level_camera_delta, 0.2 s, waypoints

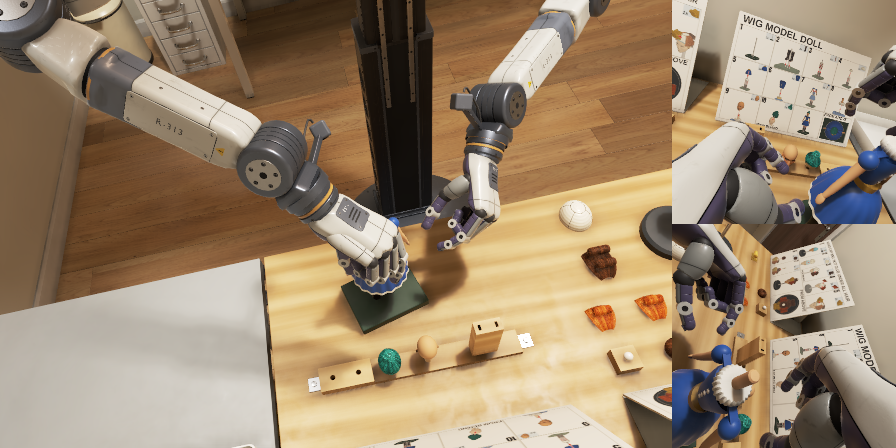R -46 633 341, -3 98 -21, 95 -3 -30, 31, tips 15 15 124, 15 78 126, 7 44 74, -10 40 66, -21 39 60. L 54 699 435, -74 58 -33, -42 -1 91, 17, tips 15 -24 124, 15 -69 125, 6 -44 74, -10 -40 66, -21 -39 60. Base. Camera 861, -13 82 55, 99 15 0

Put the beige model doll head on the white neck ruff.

R508520490493480501501t500500500i500500500m500500500r500501499l500500500 L508448492501501500500t500500500i500500500m500500500r500500500l500500499
